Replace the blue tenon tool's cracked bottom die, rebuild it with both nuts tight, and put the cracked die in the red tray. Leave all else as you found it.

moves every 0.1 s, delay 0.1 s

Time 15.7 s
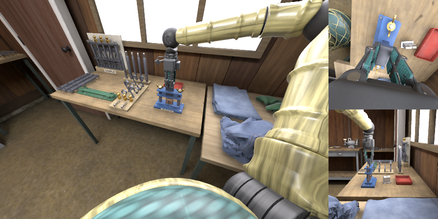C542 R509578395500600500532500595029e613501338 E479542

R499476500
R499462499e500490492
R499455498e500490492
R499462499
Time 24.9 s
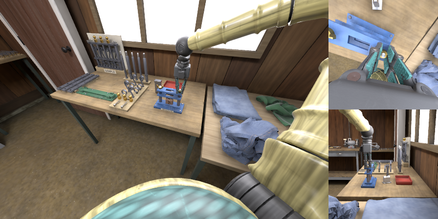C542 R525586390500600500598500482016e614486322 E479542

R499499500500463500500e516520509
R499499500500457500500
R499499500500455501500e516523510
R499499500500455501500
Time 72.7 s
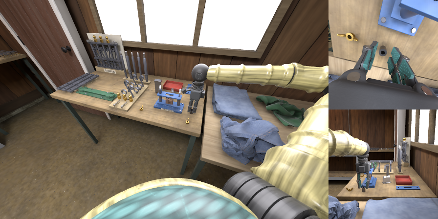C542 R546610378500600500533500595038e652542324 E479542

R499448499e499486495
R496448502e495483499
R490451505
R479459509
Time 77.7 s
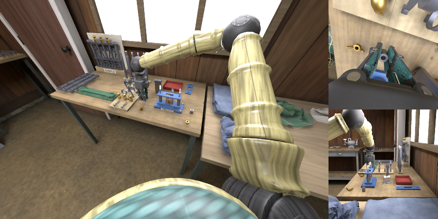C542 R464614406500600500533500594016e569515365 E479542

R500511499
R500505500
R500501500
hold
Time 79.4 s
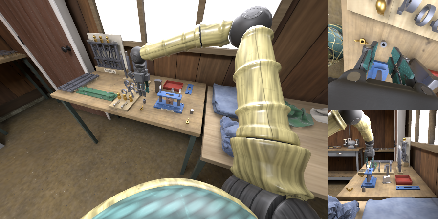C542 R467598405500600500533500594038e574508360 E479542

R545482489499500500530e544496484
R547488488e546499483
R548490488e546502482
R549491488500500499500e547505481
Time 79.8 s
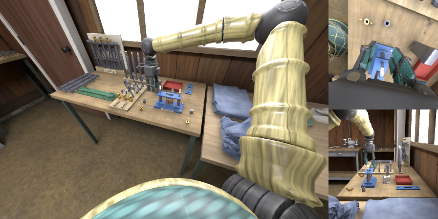C542 R485588401499600500533500595054e592506353 E479542

R547496488e544508482
R543506489e540512484
R532517492
R517524496
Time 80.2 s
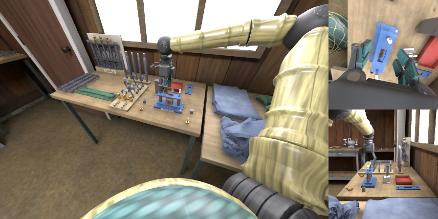C542 R505587396499600501533500595068e612509345 E479542

R505523498
R500516499
R500507500
R500503500
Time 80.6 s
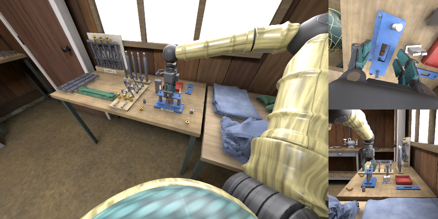C542 R509596395500600500533500595068e616513344 E479542

hold
hold
R500499499500500500468
hold
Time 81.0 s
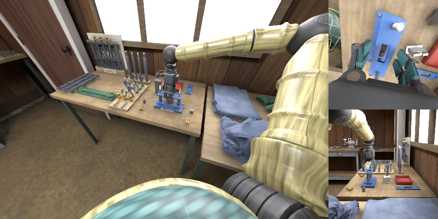C542 R509597395500600500533500595068e616513345 E479542

hold
hold
R499500500
hold
R499494500
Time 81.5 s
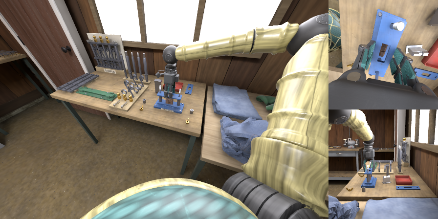C542 R509597395500600500533500595049e616513345 E479542

R499484500e501498498
R499472500e502494495
R499461499e501489492
R499462499e500489492
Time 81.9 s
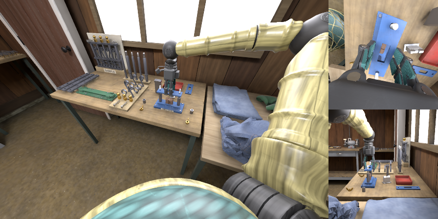C542 R509589395500600500533500595049e616512343 E479542

R499472499
R500485500
R500493500
hold
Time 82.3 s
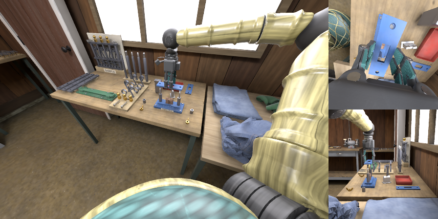C542 R510579395500600500533500595049e616508341 E479542

hold
hold
R506494503
R515491507
R529496514
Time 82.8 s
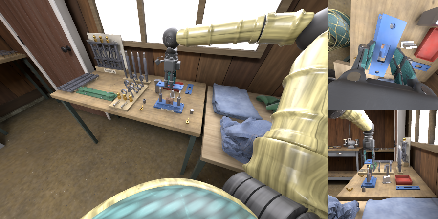C542 R510578395500600500533500595049e617508340 E479542

R540504520e525518493
R546509523e528523493
R547509523e527522492
R546509522e523520492
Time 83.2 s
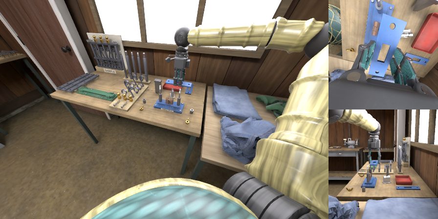C542 R526579403499600500533500595049e627515337 E479542

R545511522e522520492
R540521519e518520494
R532532515e514520497
R520543509e509521502
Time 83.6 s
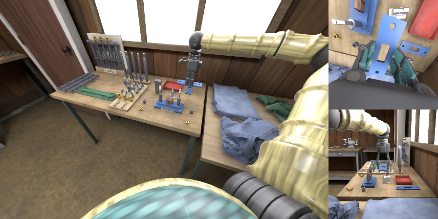C542 R545586412499600500533500595049e636524334 E479542

R508548504e505518505
R502550500e501515507
R500546499e499513507
R499536498e499512506
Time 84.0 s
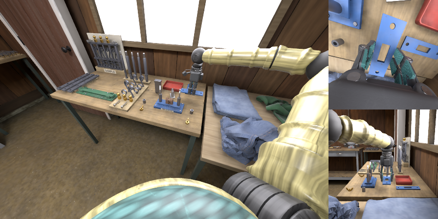C542 R551607415500600500533500595049e639532335 E479542

R498525499
R498514499
R499508499
R499503499
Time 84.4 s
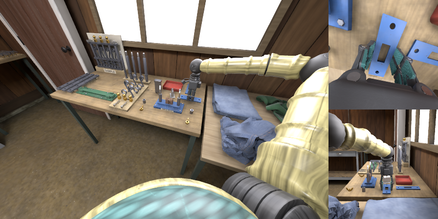C542 R551619415500600500533500595049e639535337 E479542

hold
hold
R500498500
hold
hold
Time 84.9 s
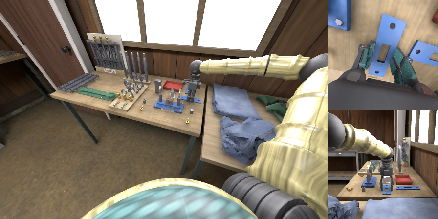C542 R551620415500600500533500595049e639536337 E479542

hold
R499500499500500500514
hold
hold
R499499500
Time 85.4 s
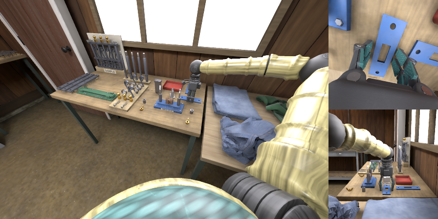C542 R551620415500600500533500595064e639536337 E479542

hold
R499491500
R500479499
R500464499
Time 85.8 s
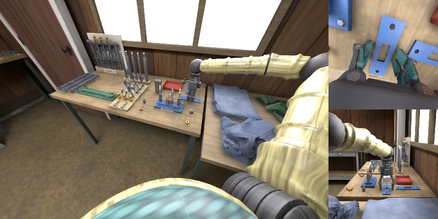C542 R551618415500600500533500595064e639535337 E479542

R499453499e500488494
R498447500e499486494
R499446499e498485494
R493448494e496483495
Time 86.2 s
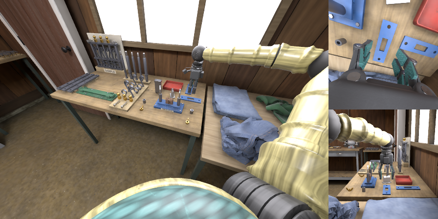C542 R551598415500600500533500595064e639530334 E479542

R485453486e494481496
R476463477e492481497
R468475469500500499480e491482498
R464485464e490484500
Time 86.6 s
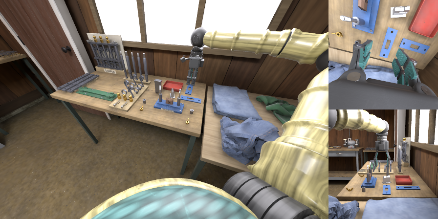C542 R544579408500600501533500595064e637522332 E479542

R462490463e489484501
R465505466e489489504
R470523471
R481539482499500501500
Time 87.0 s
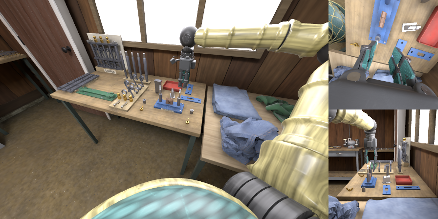C542 R528579393501600501533499595044e633516333 E479542

R492549492
R498547497e500516510
R499540499e501516509
R500528500
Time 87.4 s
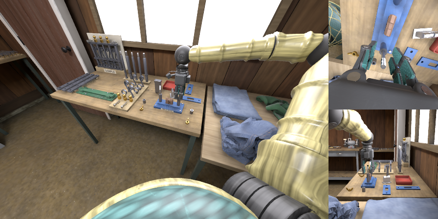C542 R525598389501600500533500595044e631519336 E479542

R500516499
R500507499
hold
hold
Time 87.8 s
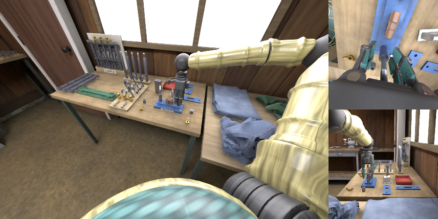C542 R525604389500600500533500595044e631522338 E479542

R499499500500500500464
hold
hold
hold
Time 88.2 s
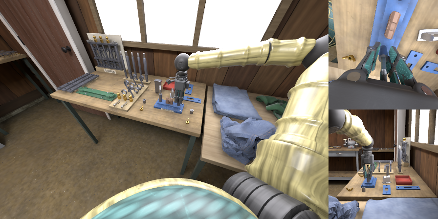C542 R525604390500600500533500595017e631522338 E479542

hold
hold
R500496500
R500485500
R499470500
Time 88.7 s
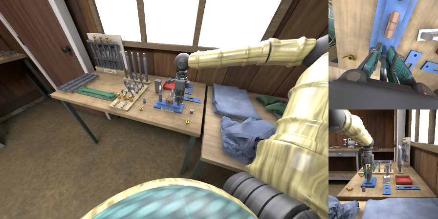C542 R525603389500600500533500595017e631522338 E479542

R499456499e501489492
R499449499e501487491
R500449500e499485491
R499453500e497485492
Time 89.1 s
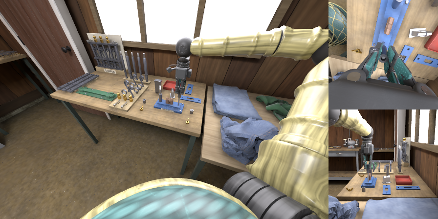C542 R525584390500600500533500595017e631517335 E479542

R499465500
R499478500
R500490500
hold
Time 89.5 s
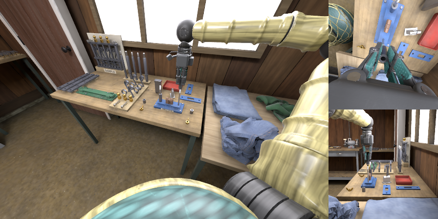C542 R525571390500600500532500595017e630512332 E479542

hold
hold
hold
R505495501
R513493502
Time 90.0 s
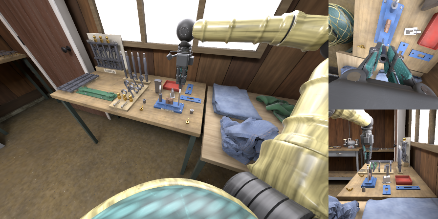C542 R525571390500600500532500595017e630512332 E479542

R527500504
R538510506e528525489
R543517507e531533489
R542523507
